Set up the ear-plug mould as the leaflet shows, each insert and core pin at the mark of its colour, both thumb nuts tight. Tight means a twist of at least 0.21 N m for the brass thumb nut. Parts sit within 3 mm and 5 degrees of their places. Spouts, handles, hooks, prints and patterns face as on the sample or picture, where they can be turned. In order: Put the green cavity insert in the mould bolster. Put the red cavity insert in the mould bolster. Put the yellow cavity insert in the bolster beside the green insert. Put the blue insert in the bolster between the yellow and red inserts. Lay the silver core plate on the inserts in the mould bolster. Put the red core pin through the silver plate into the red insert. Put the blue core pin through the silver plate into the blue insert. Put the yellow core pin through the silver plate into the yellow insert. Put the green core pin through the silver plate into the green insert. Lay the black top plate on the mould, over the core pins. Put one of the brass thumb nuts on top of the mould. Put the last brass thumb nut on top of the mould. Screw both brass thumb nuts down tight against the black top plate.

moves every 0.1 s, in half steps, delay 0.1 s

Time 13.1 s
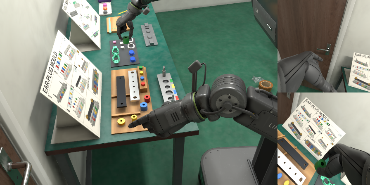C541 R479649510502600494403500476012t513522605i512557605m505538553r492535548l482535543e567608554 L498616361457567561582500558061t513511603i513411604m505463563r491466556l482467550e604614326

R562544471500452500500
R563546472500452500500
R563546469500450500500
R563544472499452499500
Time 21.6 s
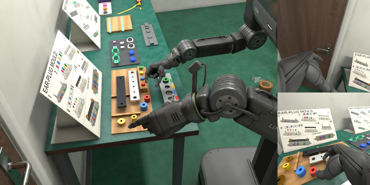C541 R502681471461570441417500555023t512515605i512564605m505536562r492534555l483533550e612650503 L498616360457567561582500558061t513511603i513411604m505463563r491466556l482467550e604614326

hold
hold
hold
R503498503
hold
hold
R501500504
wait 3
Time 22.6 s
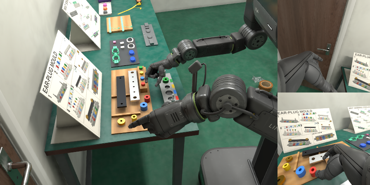C541 R502681472461570441417500555023t512515605i512564605m505536562r492534555l483533550e612650503 L498616360457567561582500558061t513511603i513411604m505463563r491466556l482467550e604614326

R494512489500496500500e483500509
R484528476501492501500e466500520
R474546464503488500500e447500529
R471556461501486499500e437498531
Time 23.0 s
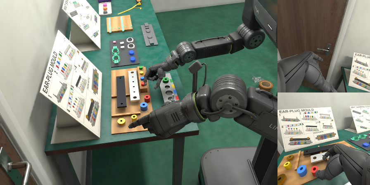C541 R499685468463571440415500552023t512515605i512564605m505536562r492534555l483533550e608650505 L498616360457567561582500558061t513511603i513411604m505463563r491466556l482467550e604614326

R477552469e445496525
R488544480500494500500e465496513
R497528492e482498505
Re492500500
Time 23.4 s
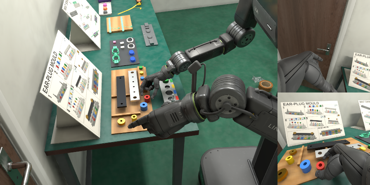C541 R496693464466571438412500548023t512515605i512564605m505536562r492534555l483533550e600650508 L498616360457567561582500558061t513511603i513411604m505463563r491466556l482467550e604614326

hold
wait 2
Rt500506500i500494500
hold
Rt500506500i500494500
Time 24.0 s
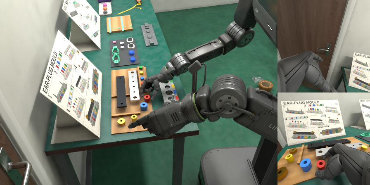C541 R496694464466571438412500548019t513517605i512561606m505536562r492534555l483533550e600650508 L498616360457567561582500558061t513511603i513411604m505463563r491466556l482467550e604614326

Rt500506500i500494500
Rt500505500i501494500
Rt500501500
Rt500506498i501493498m500500499
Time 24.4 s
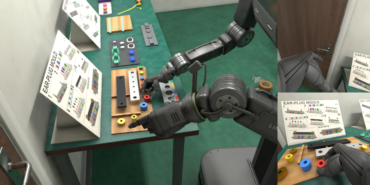C541 R496694464466571438412500548012t513522605i513556606m505536562r492534555l483533550e600650508 L498616360457567561582500558061t513511603i513411604m505463563r491466556l482467550e604614326

Rt501512496i501489496m500500498r500500498l500500498
Rt502517495i502485495m500500497
Rm500500497r500500497l500500498
R501490501m500500497l500500498
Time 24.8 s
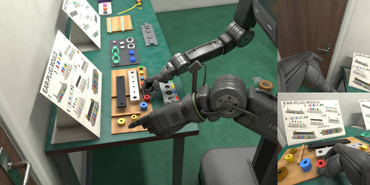C541 R496694464466571438412500548010t513523604i513555605m505536560r492534554l482533548e600650508 L498616360457567561582500558061t513511603i513411604m505463563r491466556l482467550e604614326

R501474501m500500497r500500498
R511464503500492500500r500500498l501501498
R530462501500482500500m500500497r500500498
R550470500500470500500
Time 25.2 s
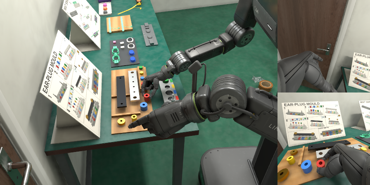C541 R497690463467571438411500546010t513523604i513555605m505537557r492534551l483534546e601649512 L498616360457567561582500558061t513511603i513411604m505463563r491466556l482467550e604614326

R562478499499462501500m500500498r500500498l500500498
R569486497499456501500
R572492497500454500500m500501498r500501498
R572494497499454499500
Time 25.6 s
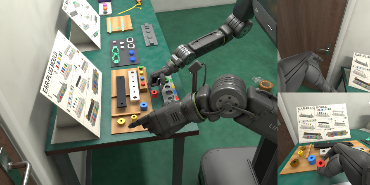C541 R507686463481571432404499527010t513523604i513555605m506537554r492534549l482534544e601644528 L498616361457567561582500558061t513511603i513411604m505463563r491466556l482467550e604614326

R571494499499456499500
R562502499499462499500
R545516502500472500500r499501499l500501499
R528522502
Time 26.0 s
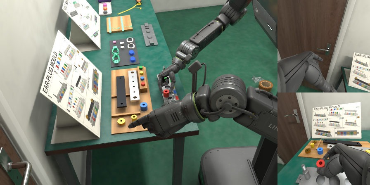C541 R519686462498571430400500503011t513523604i513555605m506538553r492535548l482534543e598636541 L498616361457567561582500558061t513511603i513411604m505463563r491466556l482467550e604614326

R513516501500492500500
hold
hold
hold
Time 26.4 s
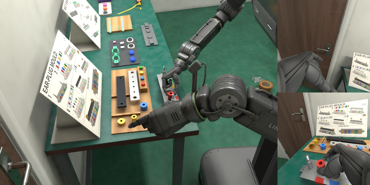C541 R521689462501571430400500498011t513523604i513555605m506538553r491535547l482535543e596636542 L498616361457567561582500558061t513511603i513411604m505463563r491466556l482467550e604614326

R501502504499498499500
R503504506
hold
hold
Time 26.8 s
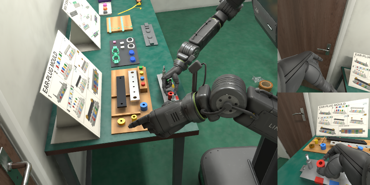C541 R521689462502571429400500497011t513523604i513555605m506538553r491535547l482535543e595635543 L498616361457567561582500558061t513511603i513411604m505463563r491466556l482467550e604614326

hold
hold
R501504501499500501500
R504510501
R503514500500502503500
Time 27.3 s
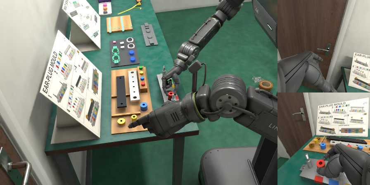C541 R521690462502571429400500497011t513523604i513555605m506538553r491535547l482535543e595635542 L498616361457567561582500558061t513511603i513411604m505463563r491466556l482467550e604614326

R503514500
R501514501
R501512501500500500500
R501508501
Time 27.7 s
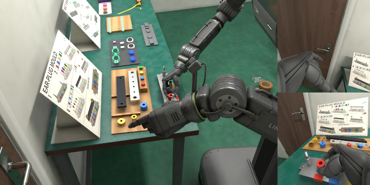C541 R522693462501571429400499498010t513523604i513555605m506538553r491535547l482535543e596636541 L498616361457567561582500558061t513511603i513411604m505463563r491466556l482467550e604614326

hold
hold
hold
Rt501512497i502489497 L499512516500504500500t500497501i500502501
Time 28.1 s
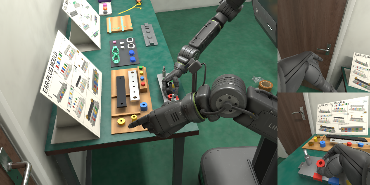C541 R521693462501571429400500498010t513523604i513555605m506538553r491535547l482535543e596636541 L498616361457567561582500558061t513511603i513411604m505463563r491466556l482467550e604614326

Rt500504499i500496499 L495528531499508499500t500492501i500508501
Rt500499500i500501500 L488554555496512499500t500489501i500511501
Rt500499500i500501500 L484574574496516499500t500488500i500512500
Rt500498500i500502500 L480588587494520497500t500489500
